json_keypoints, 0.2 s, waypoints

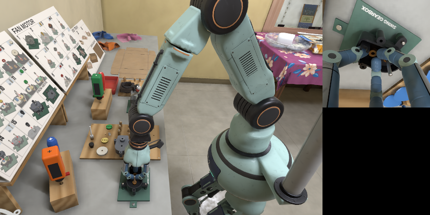R 382 94 39, 6 7 -100, 1 100 7, 13, tips 0 -22 146, 8 5 147, -10 6 147. Base. Camera 357 527 671, -9 -80 -60, -100 5 8
{"arm": {"points": [374.5, 85.8, 158.5, 382.1, 77.7, 37.9, 382.3, 110.4, 40.2], "thumb": [0.0, -22.0, 145.6], "index": [7.8, 5.1, 147.0], "middle": [-10.3, 5.8, 147.2]}, "base": [0.0, 0.0, 0.000]}

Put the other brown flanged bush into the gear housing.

{"arm": {"points": [374.3, 85.1, 159.0, 381.8, 74.8, 38.2, 382.1, 112.1, 40.8], "thumb": [0.0, -30.1, 148.1], "index": [8.1, 5.0, 146.9], "middle": [-10.1, 5.9, 147.2]}}
